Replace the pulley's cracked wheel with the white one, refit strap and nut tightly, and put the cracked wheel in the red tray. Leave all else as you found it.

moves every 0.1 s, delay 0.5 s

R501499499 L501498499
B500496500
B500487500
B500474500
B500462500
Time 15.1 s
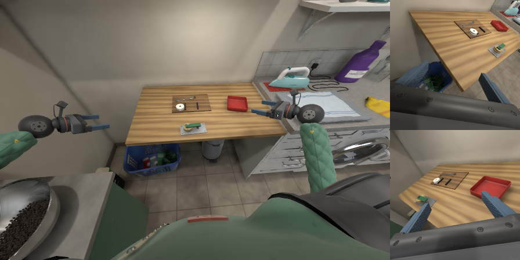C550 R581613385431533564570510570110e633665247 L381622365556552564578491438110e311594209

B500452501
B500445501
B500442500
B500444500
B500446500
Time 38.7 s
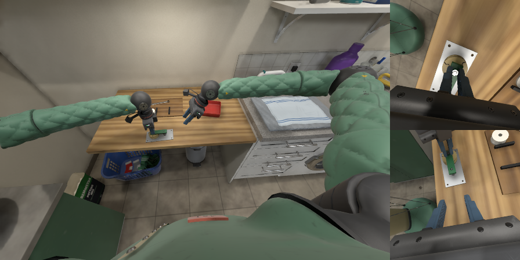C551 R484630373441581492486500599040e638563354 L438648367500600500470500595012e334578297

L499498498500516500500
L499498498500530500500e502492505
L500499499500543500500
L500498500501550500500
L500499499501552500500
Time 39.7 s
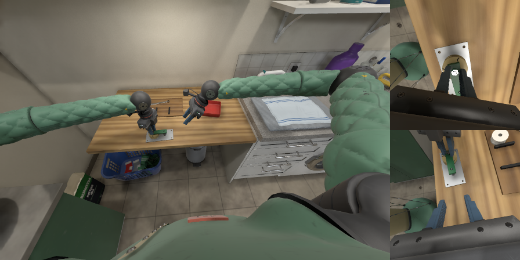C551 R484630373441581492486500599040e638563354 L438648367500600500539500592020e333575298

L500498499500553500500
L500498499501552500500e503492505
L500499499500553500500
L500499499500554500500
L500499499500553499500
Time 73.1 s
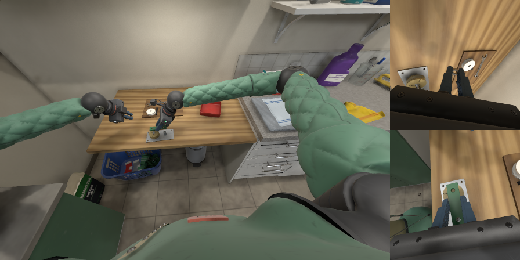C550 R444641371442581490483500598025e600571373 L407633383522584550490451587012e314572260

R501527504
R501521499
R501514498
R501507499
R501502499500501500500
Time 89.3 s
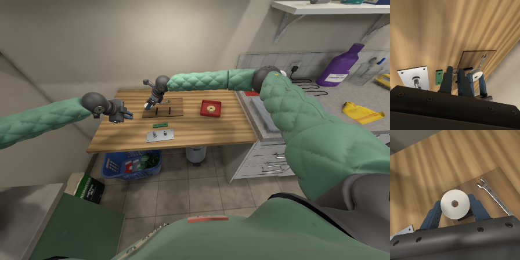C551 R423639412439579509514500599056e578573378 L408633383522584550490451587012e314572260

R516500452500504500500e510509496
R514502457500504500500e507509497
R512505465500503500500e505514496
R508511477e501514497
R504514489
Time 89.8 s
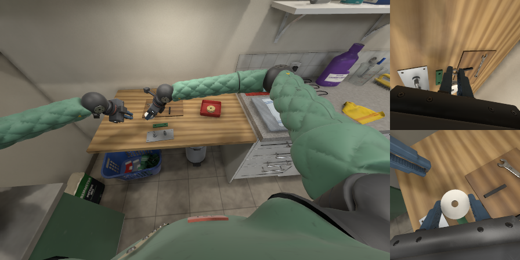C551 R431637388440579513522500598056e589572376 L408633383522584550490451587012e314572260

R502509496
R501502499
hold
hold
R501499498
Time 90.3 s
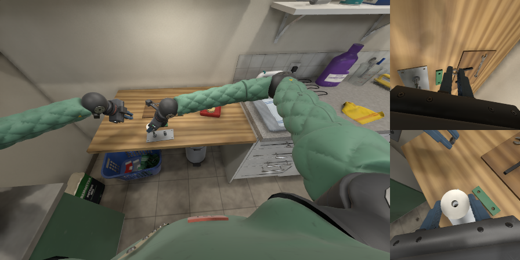C550 R437640368441579517528500596056e593578374 L407633383522584550490451587012e314573260

R501500499
R501502499
R501503499
R501504499
R502504499
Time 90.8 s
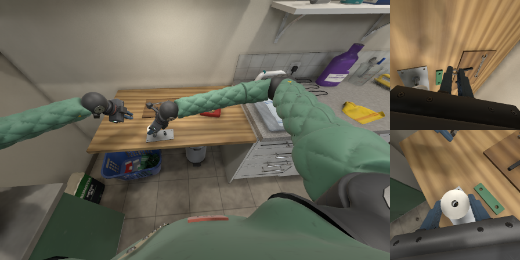C551 R437643368441579517527500596056e593580374 L408633383522584550490451587012e314572260

R502504499
R501504499
R501504499
R501504499
R501504499
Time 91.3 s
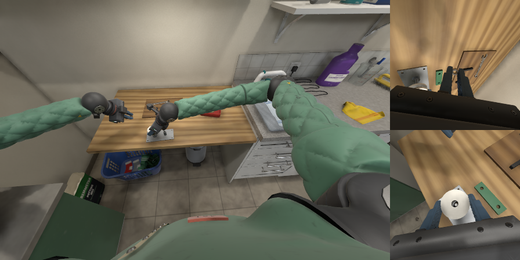C551 R437645368441579517527500596056e593581374 L408633383522584550490451587012e314572260

R501504499
R501504500
R501505499
R501504499
R501504499e496500501
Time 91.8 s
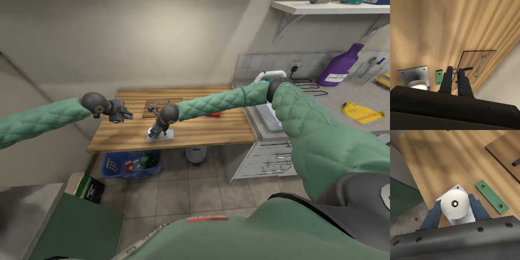C551 R437648367441579517527500596056e593583373 L408633383522584550490451587012e314572260

R501504499
R501504499
R502504499
hold
hold
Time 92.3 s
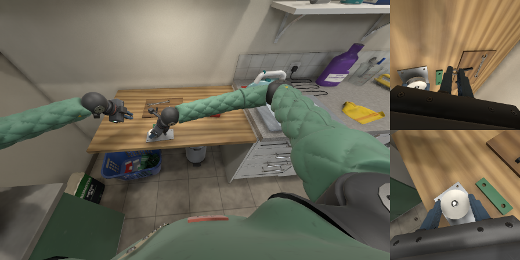C551 R437651368441579517527500596056e593586373 L408633383522584550490451587012e314572260

hold
R501499499500501500516
hold
R500499499500500500500
hold
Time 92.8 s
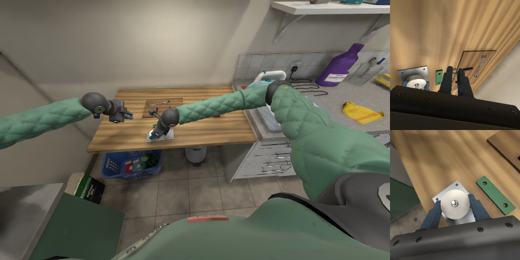C550 R437653368440578517527500596056e593586372 L408633383522584550490451587012e314573260

R501494499
R502481499
R502469501500499500500e500480505
R502463505500496500500e501472506
R504468511500492499500e503468506
R506484519500488499500e504472504
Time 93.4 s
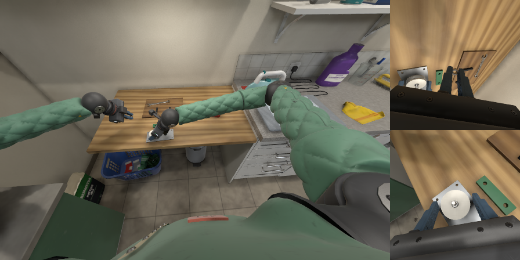C551 R437653368441579517528500596072e593587372 L408633383522584550490451587012e314573260

R507497525500485499468
R508502528500483499500
R509504527500483499500
R508505525500484499500
R507509521500486499500
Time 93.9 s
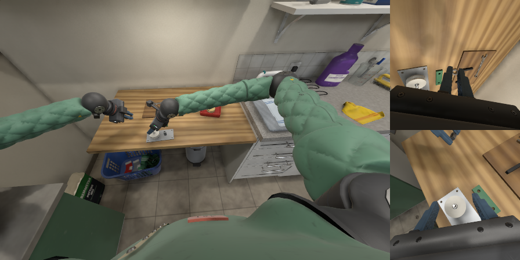C550 R438640370440579514522500598072e595575375 L408633383522584550490451587012e314573260

R505514513500491499500
R503516505500496500500
R502509500
hold
R501498499
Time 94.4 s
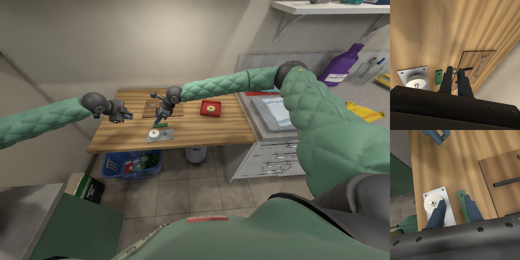C551 R441641384440580496493500600040e597567375 L408633383522584550490451587012e314573260

hold
R500502499
R498513499
R497523498
R499522498
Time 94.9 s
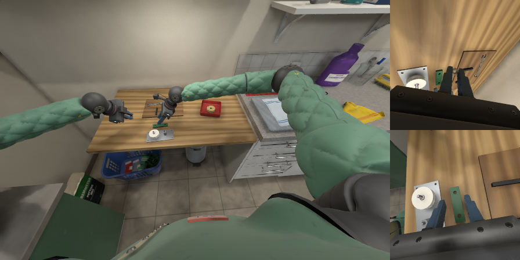C551 R442647388441580490484500599040e596571374 L408633383522584550490451587012e314572260

R501514499e491509501
R501506499
hold
hold
R501498499500500499460
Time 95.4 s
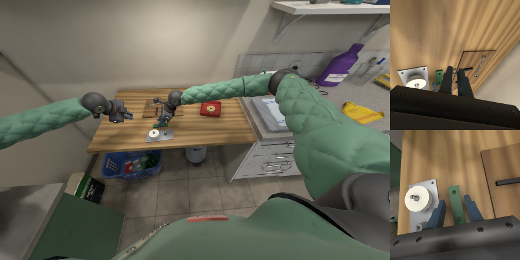C551 R441654388442581490484500599040e594574375 L407633383522584550490451587012e314572260

hold
hold
hold
hold
hold
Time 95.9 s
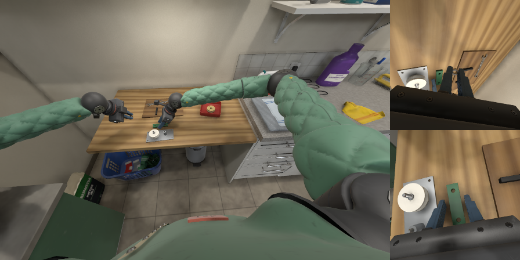C551 R441656388441580491484500599040e593575375 L408633383522584550490451587012e314572260

R501482499
R501465497
R502457489
R505463477
R507476464e508490499
R508493455e505496499
R506505463e502505499
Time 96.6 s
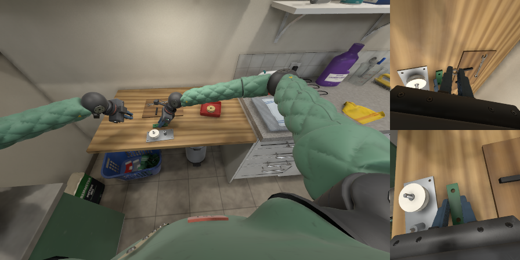C551 R441656388442581490484501599025e593574375 L408633383522584550490451587012e314572260

R504510476e500510499
R503507489e497507500
R502502496
hold
hold
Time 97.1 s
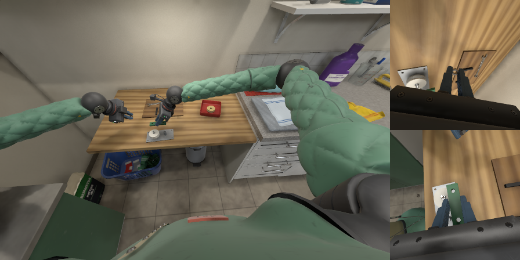C551 R443639377442581491484500599025e598566375 L408633383522584550490451587012e314572260

hold
R501500499500499500500
R501502499
R501504499
R502504500
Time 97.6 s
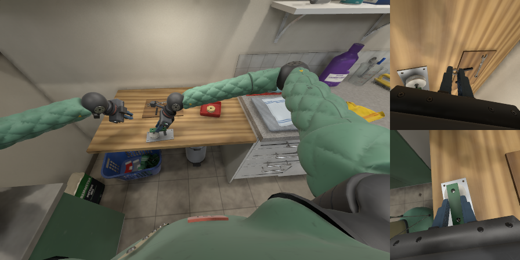C551 R444643368442581490484500599025e599568374 L407633383522584550490451587012e314572260

R502504499
R501504499
R501504499
R501504499
R501504499
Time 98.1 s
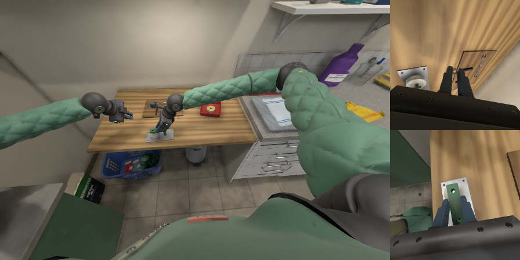C551 R444644368442581490483500599025e599568374 L407633383522584550490451587012e314572260

R501504499
hold
hold
R501499499500500500515
hold
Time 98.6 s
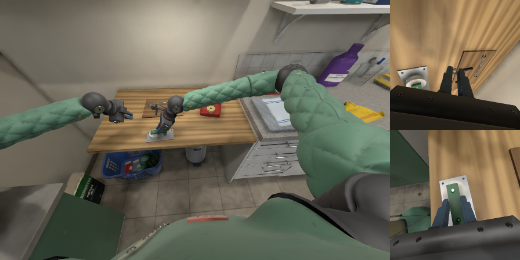C551 R444647368442581490483501599025e598570374 L407633383522584550490451587012e314572260

hold
hold
R501496499
R501488499
R503477500
R510466506e510483499
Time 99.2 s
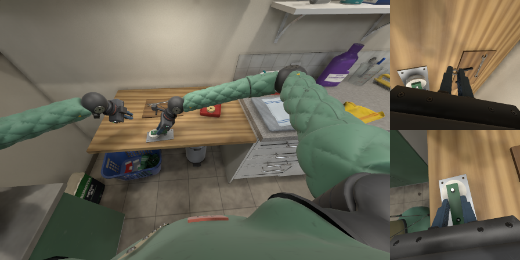C551 R444649368442581490483501599026e598571374 L407633383522584550490451587012e314573260

R514464515500499500500e513481498 L503498498499500501500
R507475532500498501500e502491500 L510499495496502502500
R496492546500497500495e488503504 L518500491492503504500
R491500553500497500500e479510506 L526500488488505507500
R489502554e477514506 L532499484486506509500
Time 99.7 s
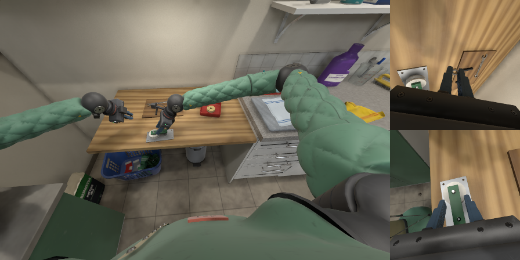C551 R445644368442581490483500599040e599569374 L408633383522584550490451587012e314572260

R490502553500498501500e475515506 L535499482485506509500
R491501551501497501500 L535498480484506509500
R490500552501497500500 L536498479483507510500
R490501552501498500500 L535500481484507509500e529494548
R490502553501498500500 L530508484486505508500e528499542
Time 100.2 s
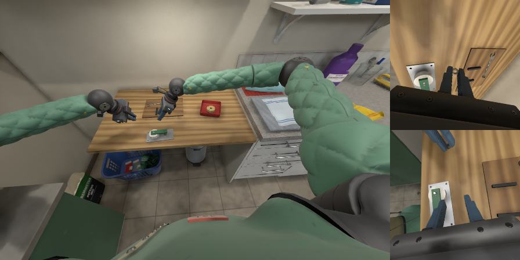C550 R445634388443581487479501598037e599564375 L414634380519590540496460592012e316571268

R490501552501498500500 L523515488490504506500
R489501552501498500500 L514521492494503503500
R491504547501498500500 L505521496498501501500
R494512529 L500512497
R497515514 L501503498
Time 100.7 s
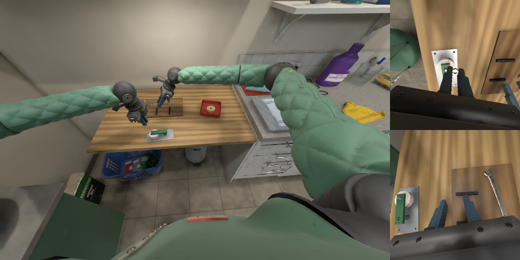C551 R440636413443581485475501597035e586570377 L431634371507599513511486598012e328568290

R501510504
hold
hold
R501499499500500500500
hold
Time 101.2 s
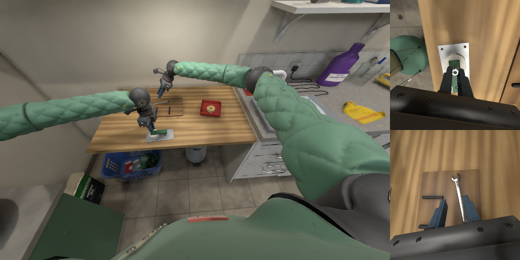C551 R434639441444581482471500596035e569575378 L439644366500600500517500599012e334571297

R500498499
hold
R501497499
hold
hold
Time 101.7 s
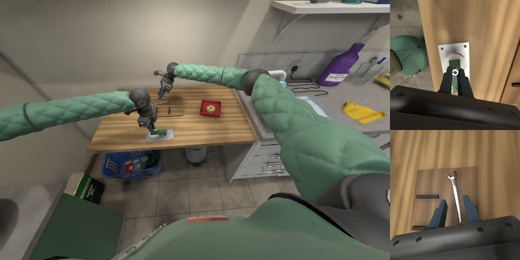C551 R434642442443581483471500596035e567577378 L439644366500600500517500599012e334571298

R501498499
L501499499500500501500
L501500499500500502500
L502502500500500502500
L502503500
L501504499
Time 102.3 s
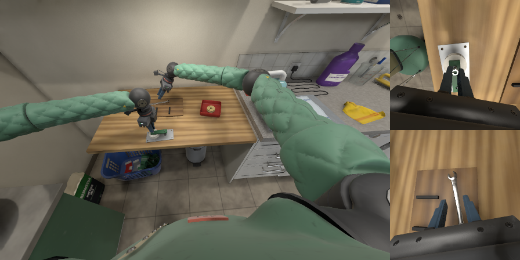C551 R433642442444581483471500596035e567577378 L439644366500600500516500599012e334572298

L501504499
L501503499
hold
hold
L501499499500515500500
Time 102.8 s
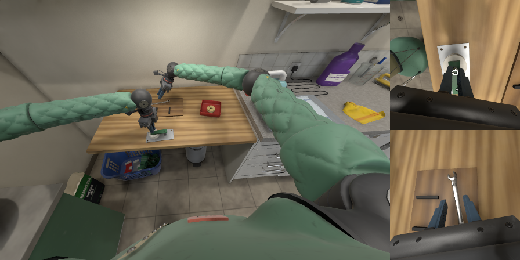C551 R433642442444581483471500596035e567577378 L439645366498600500517500599012e335572299

L501499499500531500500e504496505
L501499500500542500500
L501498500500549500500e503493505
L501498500501552500500
L502498500501552500500e502493504
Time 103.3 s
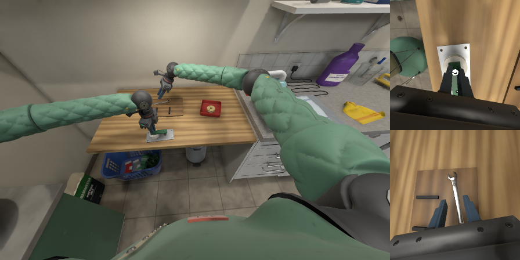C551 R433642442444581483471500596035e567577378 L439647366498600500516500599012e335573299

L502498499500553500500
L502498499500553500500e502493504
L502498499501553500500
L502498499501552500500
L502498499500551500500e502493504
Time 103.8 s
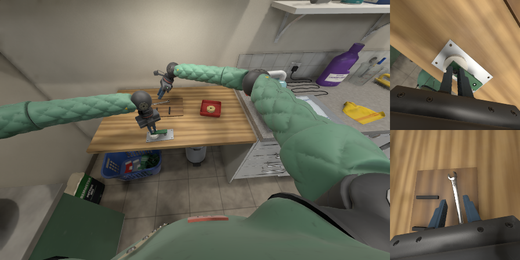C551 R433642442444581483471500596035e567577378 L439647367499600501586500551012e335569299

L502498499500553500500
L502498499500553500500
L502498499500552500500e504496505
L501498499500552500500
L501498499500553500500
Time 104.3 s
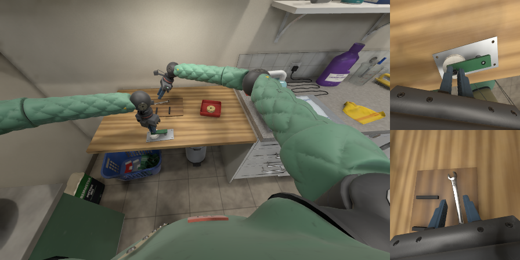C551 R433642442444581483471500596035e567577378 L439647366500600502594501466012e335564299

L501498499500552500500e505496506
L501498498500552500500
L501498498500552500500
L501498499500552500500e506497507
L501498499500553500500
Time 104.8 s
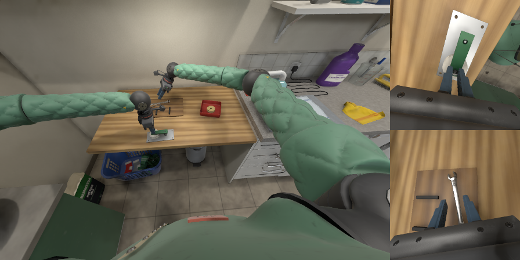C551 R433642442444581483471500596035e567577378 L439647366502600501514500401012e335560300

L501498499500552500500
Re489506500 L501498499500553500500e505496506
L501498499500552500500
L500498499500552500500
L500498499500549500500e505497506
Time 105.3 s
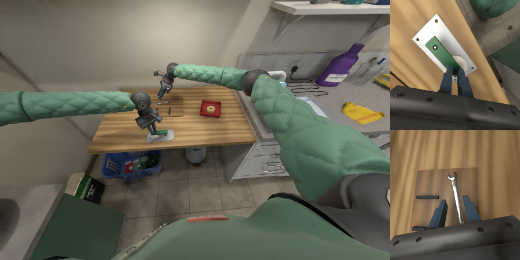C551 R433643442444581483471500596035e567577378 L439648366502600499433500426012e336557302

L501498499500542500500
L501497499500530500500
L501497499500516500500
hold
L501497499500501500500
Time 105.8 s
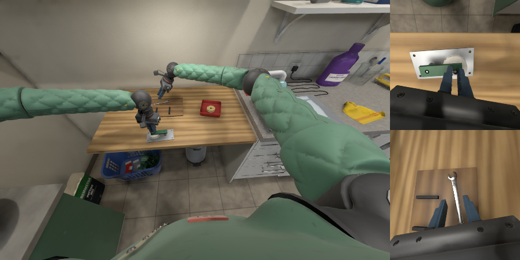C551 R433642442444581483471500596035e567576378 L439647366500600498401501514012e337554303

hold
hold
L501498499
hold
hold
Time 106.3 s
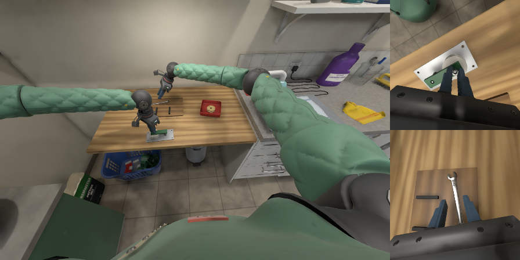C551 R433642442444581483471500596035e567576378 L439647366499600498418501557012e337552304

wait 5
L501499499500500500510
L501499499500500500508
hold
hold
hold
L501498499500490500500
L502497499500475500500
L502497499500462500500
L502498500500453501500e501506502
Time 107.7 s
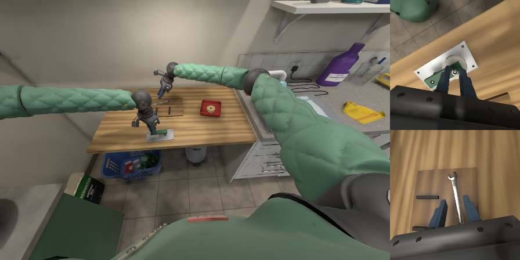C551 R433642442444581483471500596035e567576378 L439647366499600498418501557020e337552304

L502499500500448501500
L502498499500448500500
L501498499500448500500e499509499
L501499499500447500500
L501499500500447500500
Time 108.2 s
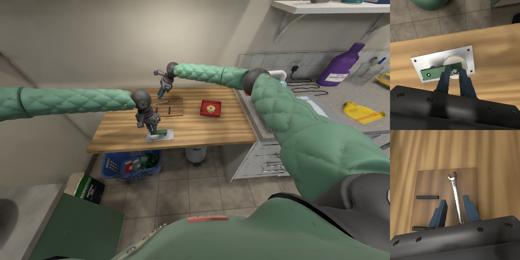C551 R433642442444581483471500596035e567576378 L439647366500600498404501527020e337553303

L501499499500447500500e500508500
L501498499500446500500
L502498500500446500500
L502498500500446500500
L501499499500448501500e501509501
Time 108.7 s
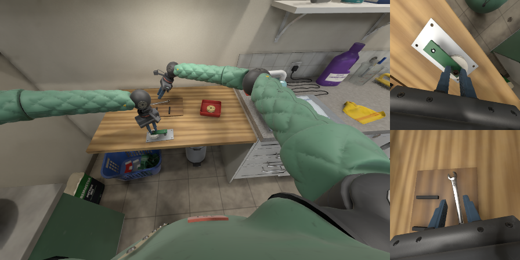C551 R433642442444581483471500596035e567576378 L439646366502600498424500436020e336556302

L501499499500447501500
L501499499500448500500e504508503
L501500499500447500500
L501498500500447500500
L501499499500446500500e504512503
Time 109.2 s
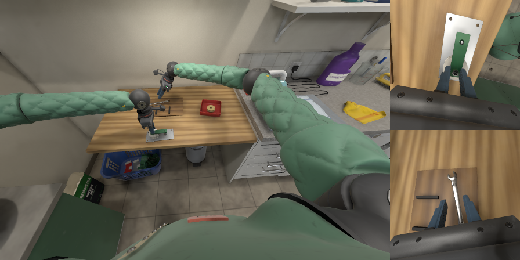C551 R433641442444581483471500596035e567576378 L439646367503600501512500401020e335559300

L501498499500447501500
L501498499500447501500
L501498499500447500500e504509503
L501499499500446500500
L501499499500447500500
